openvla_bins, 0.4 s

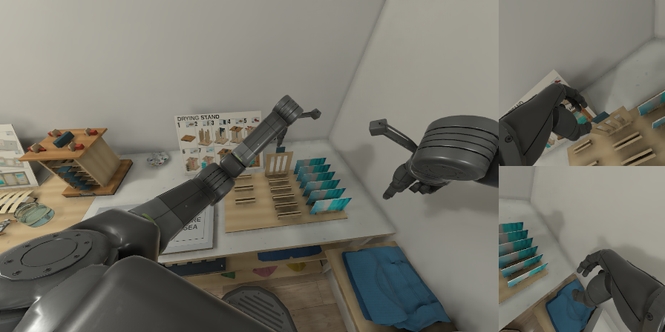R 364 61 421, 0 69 72, 84 -39 38, 34, tips 15 22 125, 23 71 125, 6 71 126, -10 40 66, -21 39 60. L 120 -109 708, 1 67 74, 9 74 -67, 30, tips 15 -24 125, 24 -69 126, 6 -69 125, -10 -40 66, -22 -39 59. Base. Head 23 46. Camera 668, 0 -70 -72

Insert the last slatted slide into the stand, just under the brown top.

128 128 128 128 128 128 91 128 128 128 128 128 128 128 128 128 128 128 128 128 128 128 140 131 126 122 123 125 79 128 128 128 128 128 128 128 128 128 128 128 128 128 128 128 128 128 128 128 128
